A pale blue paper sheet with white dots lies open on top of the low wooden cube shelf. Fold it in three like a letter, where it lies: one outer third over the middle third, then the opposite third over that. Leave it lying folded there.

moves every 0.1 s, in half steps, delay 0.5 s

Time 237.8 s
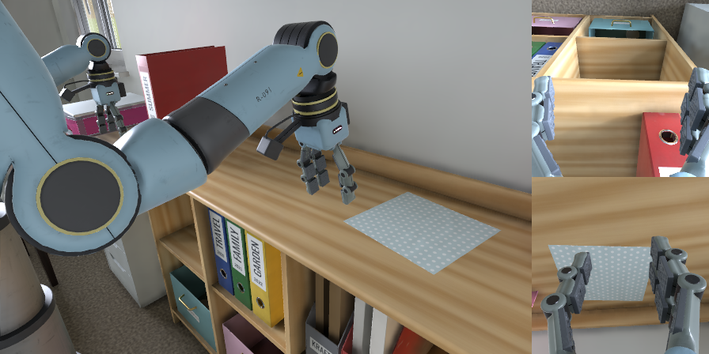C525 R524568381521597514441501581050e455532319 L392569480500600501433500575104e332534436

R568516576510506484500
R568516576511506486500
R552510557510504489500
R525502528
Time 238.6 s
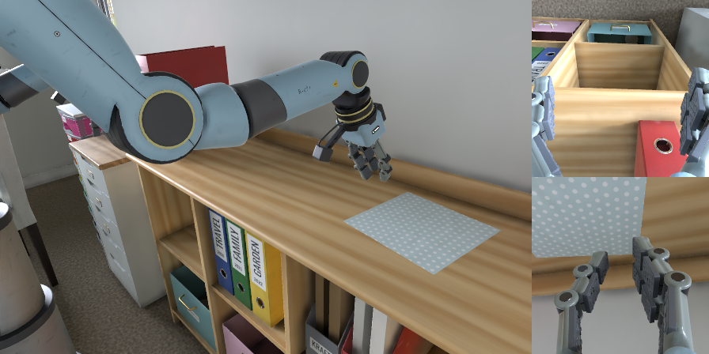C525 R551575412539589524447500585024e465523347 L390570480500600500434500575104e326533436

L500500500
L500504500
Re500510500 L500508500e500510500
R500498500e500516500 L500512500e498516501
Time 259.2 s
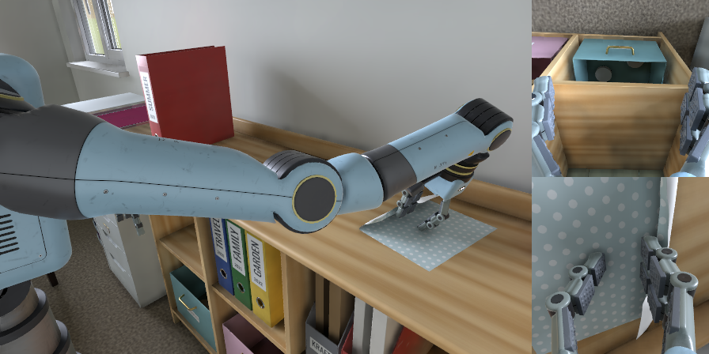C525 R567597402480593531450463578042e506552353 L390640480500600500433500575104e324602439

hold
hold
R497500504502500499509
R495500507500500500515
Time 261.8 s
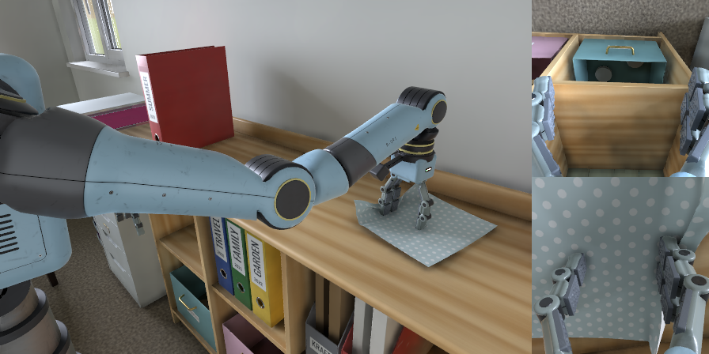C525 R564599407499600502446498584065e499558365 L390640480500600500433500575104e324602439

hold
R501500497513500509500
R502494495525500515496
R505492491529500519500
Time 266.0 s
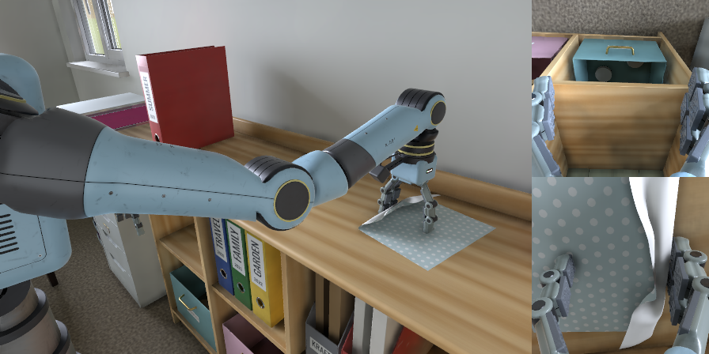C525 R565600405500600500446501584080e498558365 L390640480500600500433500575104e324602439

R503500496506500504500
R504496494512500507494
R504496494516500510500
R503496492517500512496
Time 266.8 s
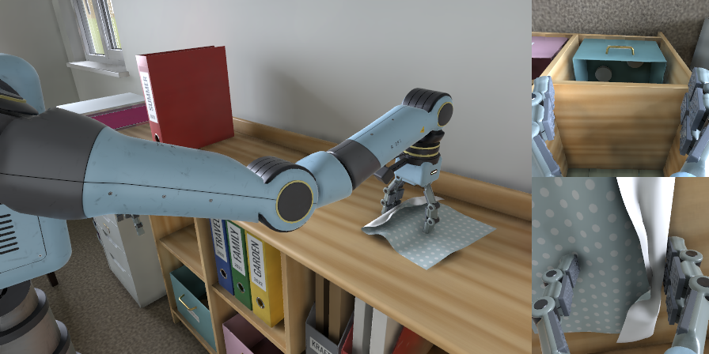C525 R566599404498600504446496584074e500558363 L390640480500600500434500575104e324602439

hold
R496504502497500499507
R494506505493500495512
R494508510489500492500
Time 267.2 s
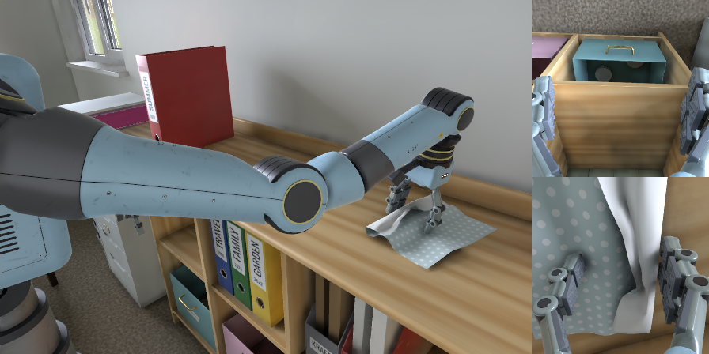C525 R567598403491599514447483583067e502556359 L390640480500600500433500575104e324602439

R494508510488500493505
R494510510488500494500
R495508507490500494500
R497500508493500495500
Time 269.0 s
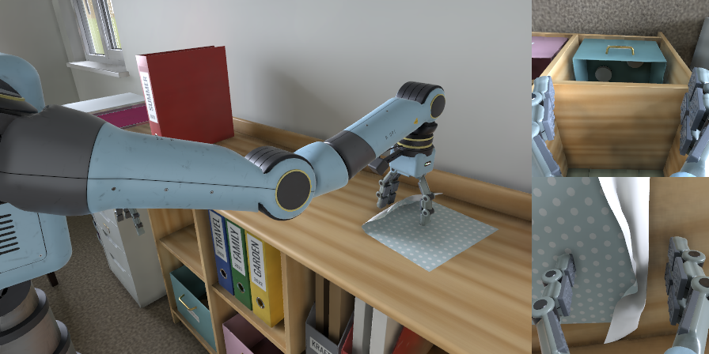C525 R565597409499600502446498584079e499555367 L390640480500600500433500575104e324602439

R505504491504500503492
R505502491507500505500
R503500492513500509494
R504500489520500513500
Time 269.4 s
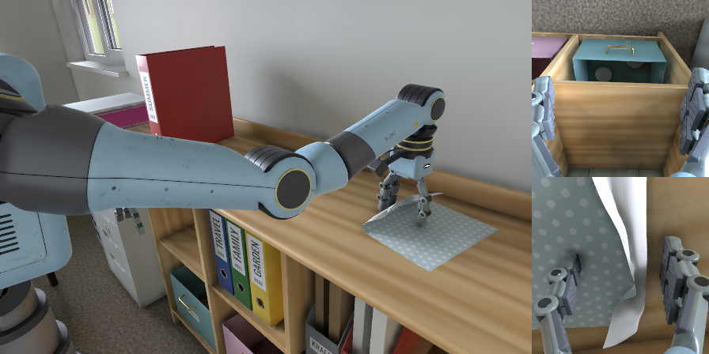C525 R565599409498600502447498585069e499555367 L390640480500600500433500575104e324602439

R506498488526500516494
R507498488528500517500
R506498490526500516500
R504500494516500510500
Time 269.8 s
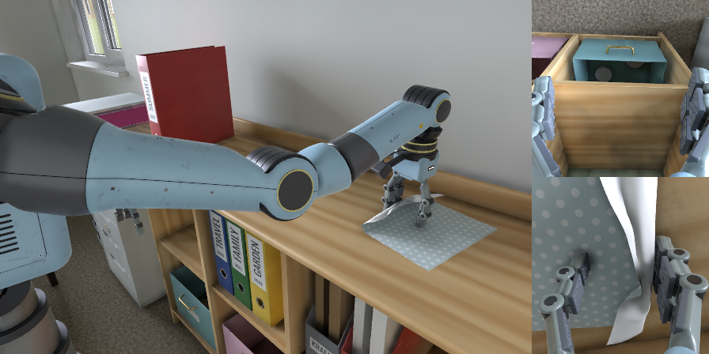C525 R566599408497600505447494585056e500555365 L390640480500600500433500575104e324602439

hold
hold
hold
R500504496500500500493
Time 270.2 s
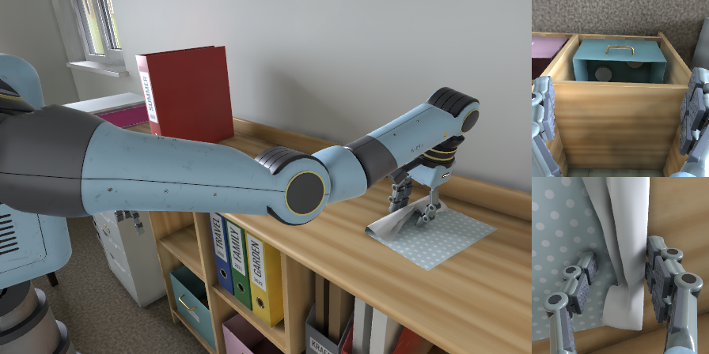C525 R567598406487597521448475582046e503553360 L390640480500600500433500575104e324602439

R502504495497500499490
R502506495491500495490
R501506497488500493500
R501506497491500495497
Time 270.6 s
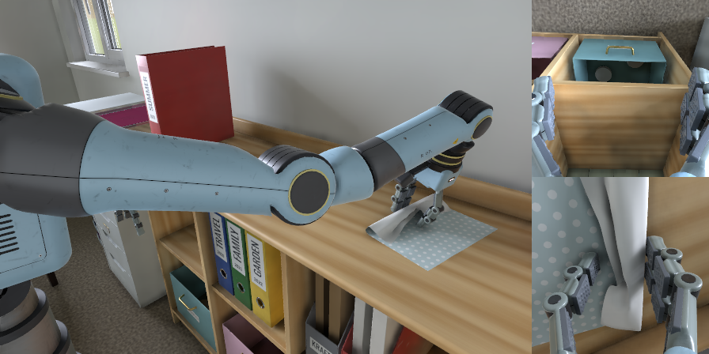C525 R567597406485595526449470581046e504552357 L390640480500600500433500575104e324602439

R501504497
hold
hold
R501502497487500491504
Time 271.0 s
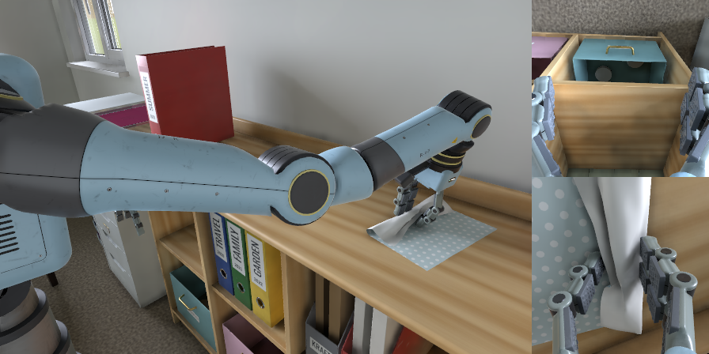C525 R568598405486597522449474582036e504552358 L390640480500600500433500575104e324602439

R502502495474500484513
R502502495468500480500
R505500491471502481508
R506500490477500484500
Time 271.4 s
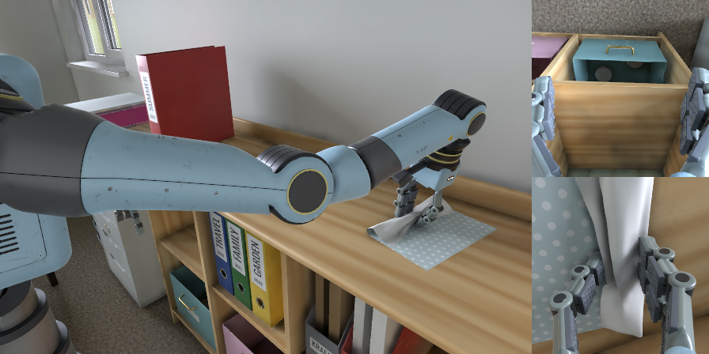C525 R568598404488597520448477582033e504552359 L390640480500600500433500575104e324602439

R506502488481500489505
R505502491488500494500
R504502494494500496500
hold
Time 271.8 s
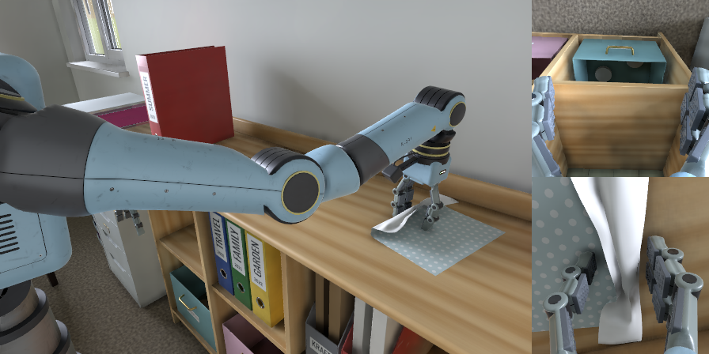C525 R568599404498600503447496585050e502554362 L390640480500600500433500575104e324602439

hold
hold
hold
hold
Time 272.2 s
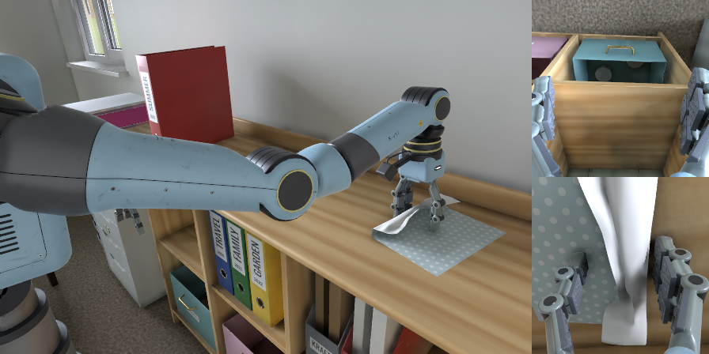C525 R569599402504600492447509584059e500555366 L390640480500600500433500575104e324602439

hold
R502500495509500505511
R503498492516500510516
R505500491516500510500
R502502495512500506500
R503504496509500505500
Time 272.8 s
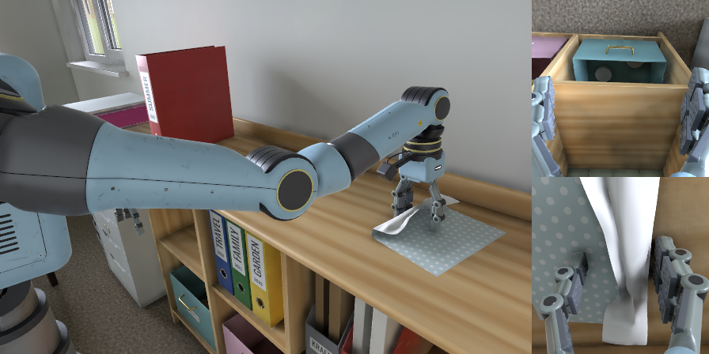C525 R570599402505600492447509584060e500555366 L390640480500600500433500575104e324602439

R501504497512500506500
R501498497516500510500
R501496497522500514500
R501494497523500516500
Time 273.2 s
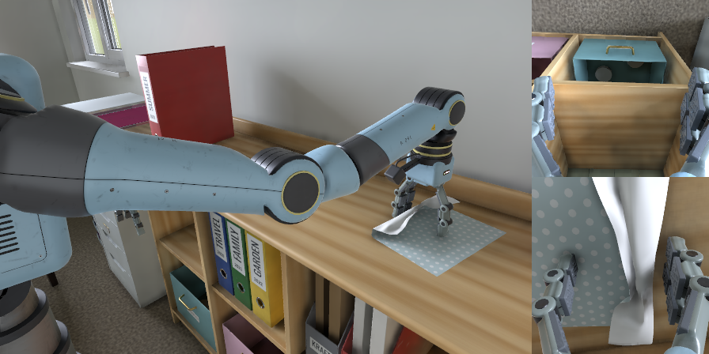C525 R570599400499600501447499585076e501554362 L390640480500600500434500575104e324602439

R500496496520500513492
R504500494
R505504491501500502486
R503510492491500495500
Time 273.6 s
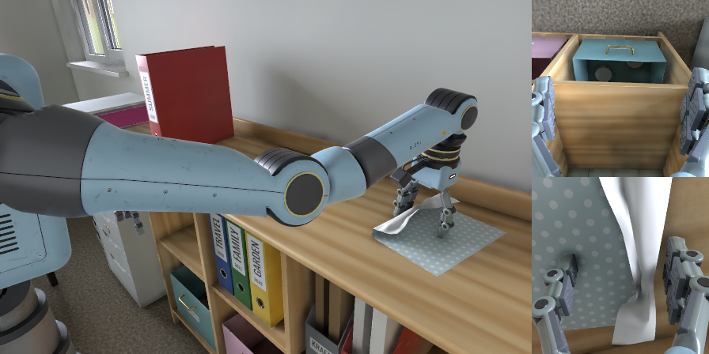C525 R571598400495599509447489584076e503553360 L390640480500600500433500575104e324602439

R502512495484500490497
R500512496480500487500
R499512498479500488497
R499512498481500489500
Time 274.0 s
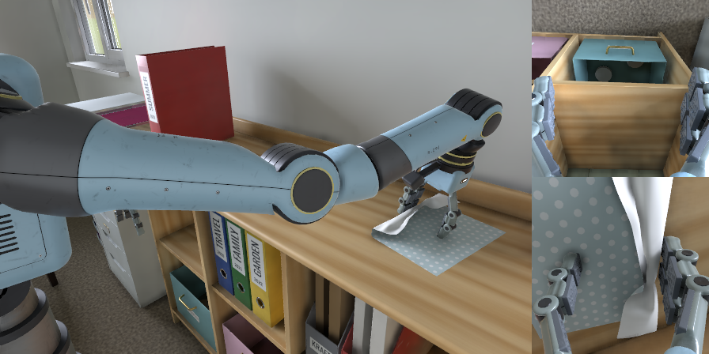C525 R571597399488597519448477583065e505550356 L390640480500600500433500575104e324602439

R500510500485500492500
R499508498
hold
hold
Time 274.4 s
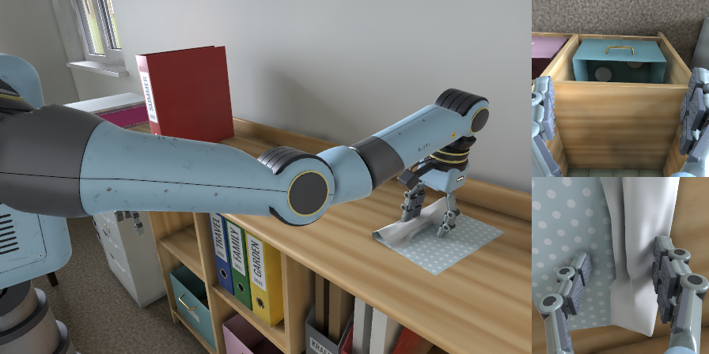C525 R572598398495600509447490584057e504552358 L390640480500600500433500575104e324602439

R501494497503500501500
R498478496504500505508
R494460496507500505500
R486448498509500505512
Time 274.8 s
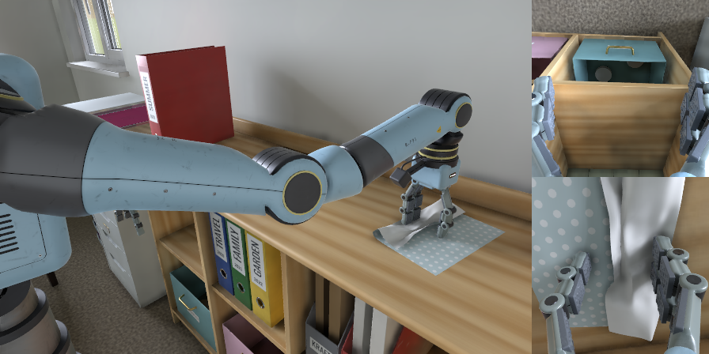C525 R572599398500600500447500585056e502553361 L390640480500600500433500575104e324602439

R474460492513500496500
R466480485517502490504
R459494480518502487500
R457494481518502487506
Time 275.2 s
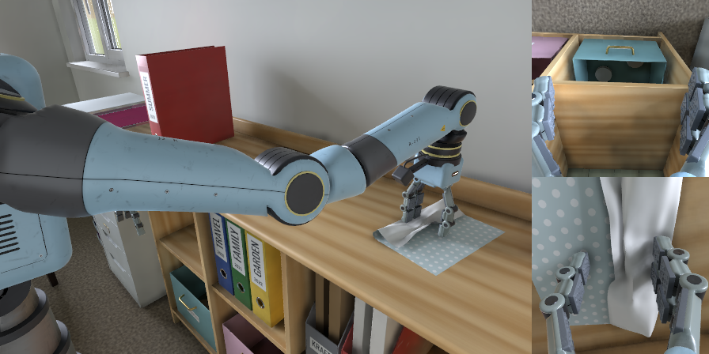C525 R572597398498600503447497585060e503553360 L390640480500600500434500575104e324602439

R446506475518502491500
R438518472519500498500
R455518480
R479508493
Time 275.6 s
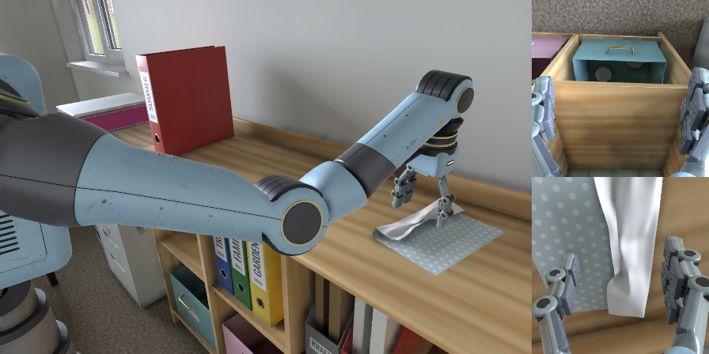C525 R567590396503599512448491585073e501561354 L390640480500600500433500575104e324602439

hold
hold
hold
hold
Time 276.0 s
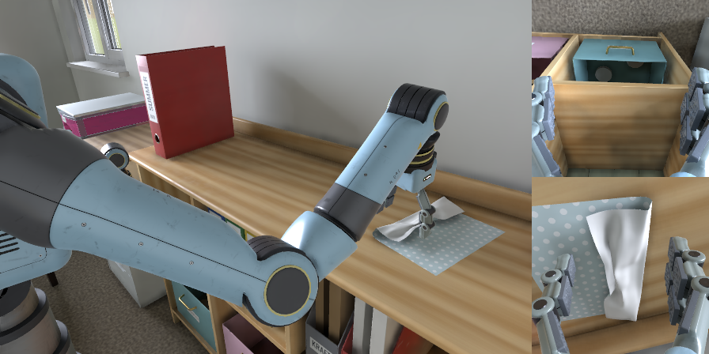C525 R556591391509597524448484584079e496575339 L390640480500600500433500575104e324602439

R505510497504500509495
R511520495509500514494
R510526493511498514500
R506520495511498510493
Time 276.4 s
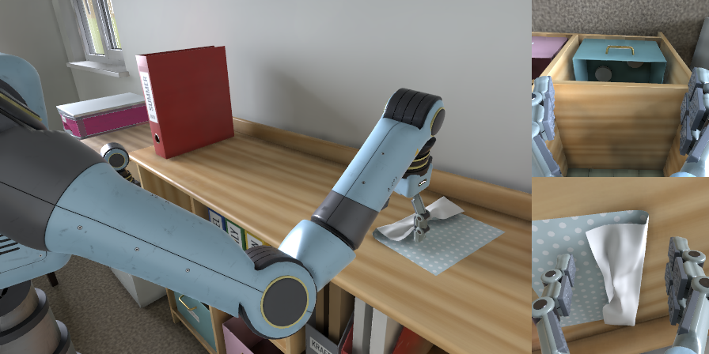C525 R555592391508596525447483583079e495577336 L390640480500600500433500575104e324602439

R502512495510500506500
R503504492503500501494
R504508494493500495500
R503510496484500490497
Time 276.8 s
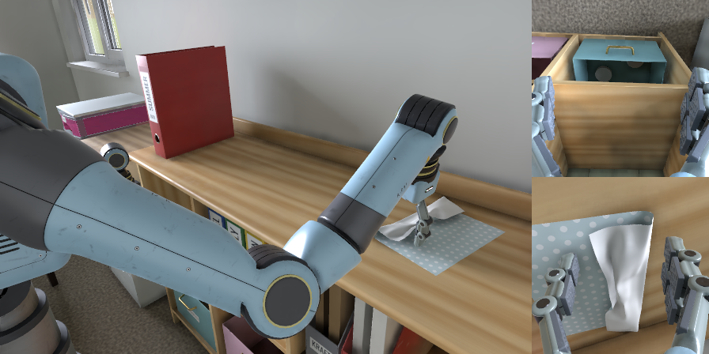C525 R556595390502596529449476582073e496576335 L390640480500600500433500575104e324602439

R501512497477500484500
R500514500474500484500
R500512500475500485500
R498510501481502489500
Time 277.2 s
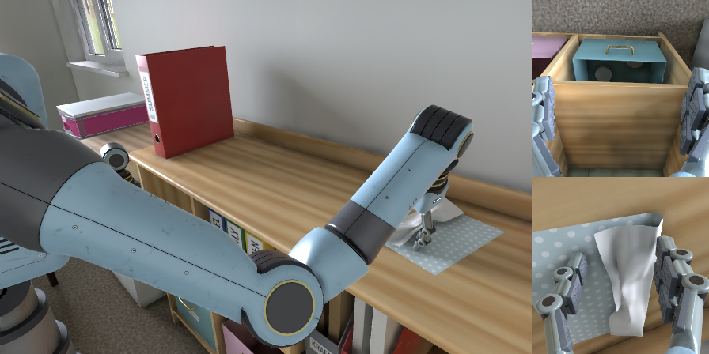C525 R557596389499595532449472581061e497575331 L390640480500600500433500575104e324602439

hold
R499504498
R499492498501500502500
R500476500506500504504
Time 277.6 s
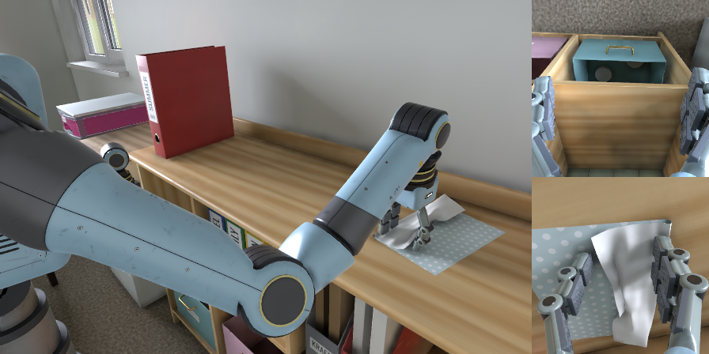C525 R558598389508598518447489584057e495577337 L390640480500600500433500575104e324602439

R498456501512500503500
R503446505516500501507
R533458522506500508500
R566476544497498517503
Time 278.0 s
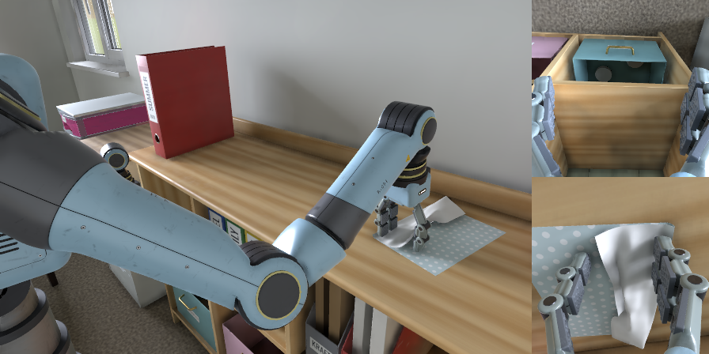C525 R557599389512599512447496585058e493578340 L390640480500600500433500575104e324602439

R585488561497498512500
R589494564504500500500
R589498559514504489500
R588506558521506483503
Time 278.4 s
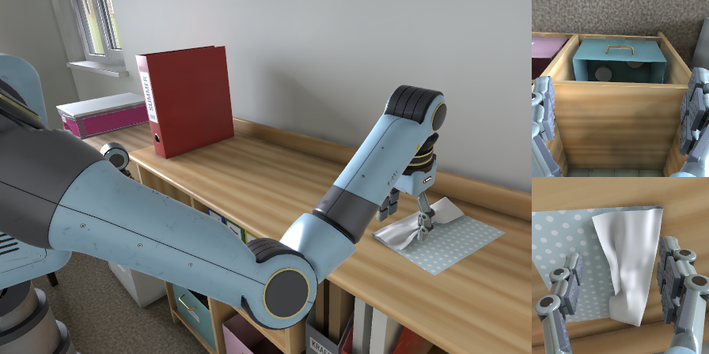C525 R558590389510597520447488584066e496576338 L390640480500600500434500575104e324602439

R569518542522506485500
R543528524520504490500
R520522508513502494500
R508510503
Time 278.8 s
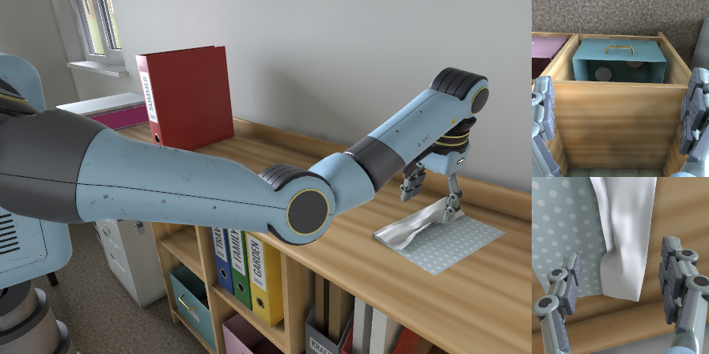C525 R574589401502598520448484584069e504557354 L390640480500600500434500575104e324602439

R503500501503500496500
hold
hold
R500500500
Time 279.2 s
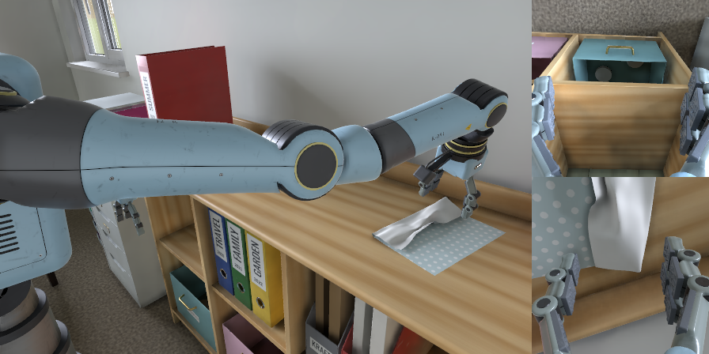C525 R586593408510594533449476582072e507543358 L390640480500600500433500575104e324602439

R503504501503502501500
R508516503511504499500
R512520501513504498494
R509516496
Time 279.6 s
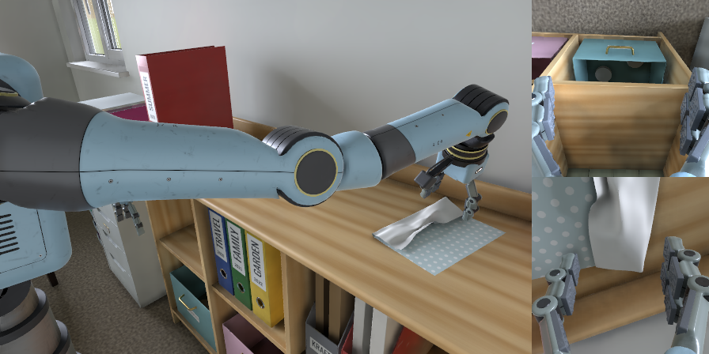C525 R586593408511593535448475582072e507545358 L390640480500600500433500575104e324602439

R505504496499502498489
R500508496490500494500
R499510498481500489497
R499512498475500485500
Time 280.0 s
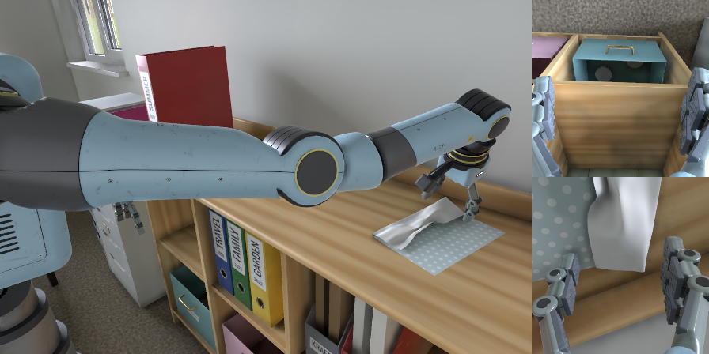C525 R587595409512591539450472582072e507545357 L390640480500600500433500575104e324602439

R500512500478500486500
R498510501481500489500
R499508498488500493500
hold
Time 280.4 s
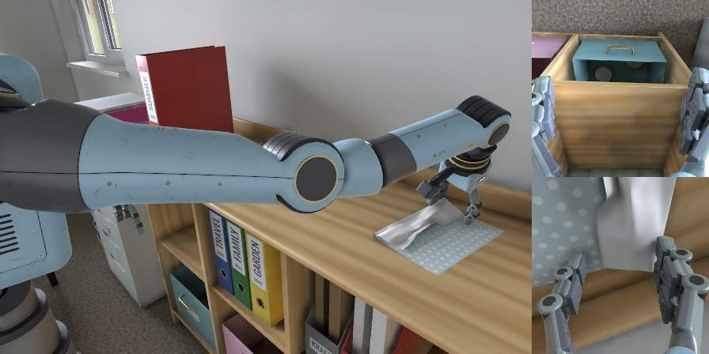C525 R589597408515592536449476583059e507546356 L390640480500600500433500575104e324602439

R499498498
R497486499504500503500
R498468501506500504503
R498452501507500505500
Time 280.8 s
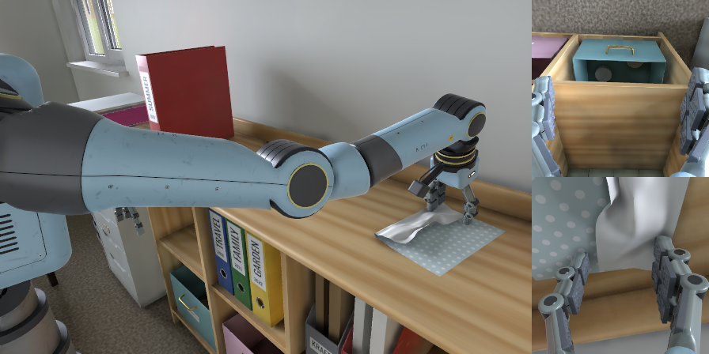C525 R589598408523595523448492585058e504550360 L390640480500600500433500575104e324602439

R498454501506500504500
R500474500
hold
R500498500
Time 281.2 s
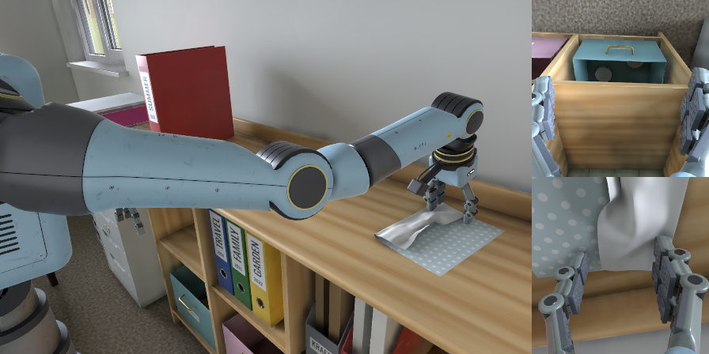C525 R588597408523595523448492585058e504551360 L390640480500600500433500575104e324602439

hold
hold
hold
R485500460490500507487
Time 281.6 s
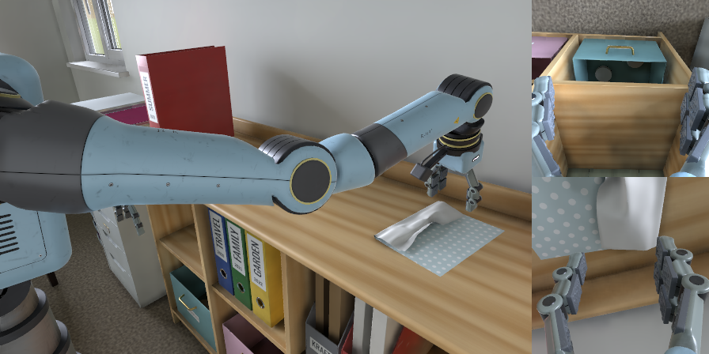C525 R588590408521594526448488585061e505548359 L390640480500600500433500575104e324602439

R470500419479498517474
R462500394475498521500
R460500395475498521473
R459502396473498522500
R462500403475498521500
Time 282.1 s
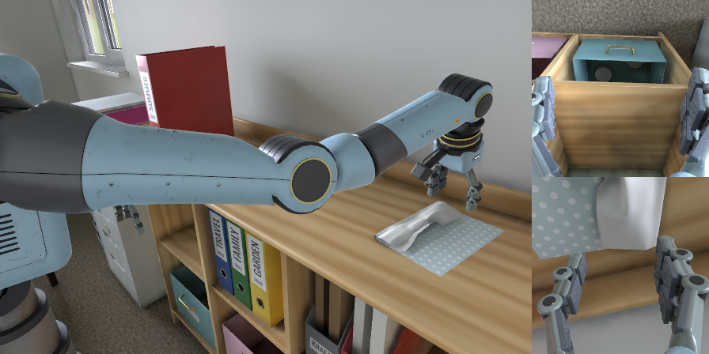C525 R588590408521594526448488585061e505548359 L390640480500600500433500575104e324602439

R476500436482498513500
R489500472492500506500
hold
hold
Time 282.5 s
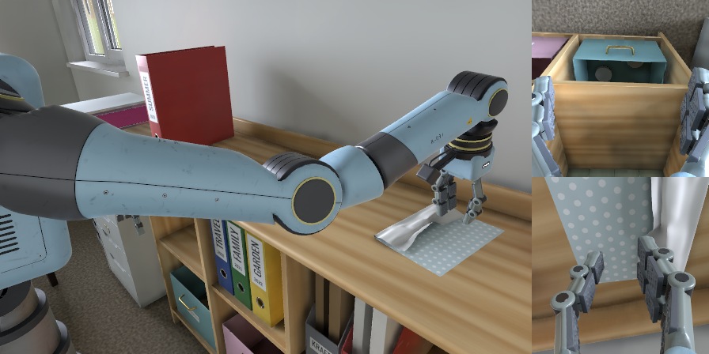C525 R582590390510599512449495586027e506553352 L390640480500600500433500575104e324602439

hold
R520522510501496502500
R536544518501492502500
R528546516
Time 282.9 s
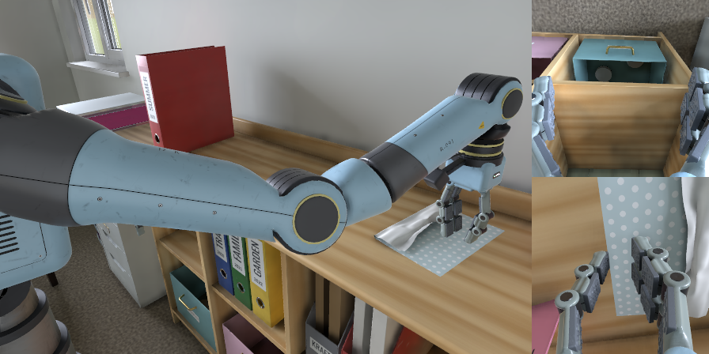C525 R577590377501600500448500585022e506555347 L390640480500600500433500575104e324602439

R510532506
R502522499501498497500
R500520500501498497495
R501512502
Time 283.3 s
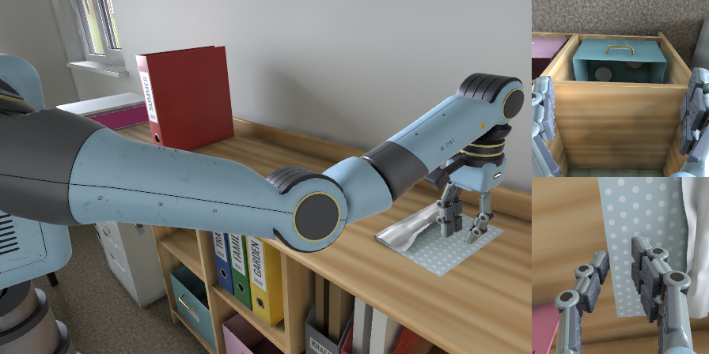C525 R578591377500600501447500585022e507553348 L390640480500600500433500575104e324602439

R499510503500500500491
R499510503
R497510504500500500496
R495510504
